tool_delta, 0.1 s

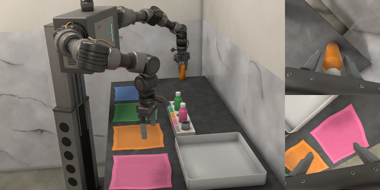R -9 671 1262, 0 100 0, -33 0 -95, 110. L 245 777 2348, 0 100 0, 85 0 53, 61. Base. Camera 855, -2 38 93, 100 5 0

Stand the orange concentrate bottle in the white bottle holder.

R500500500 L500500503500500500500
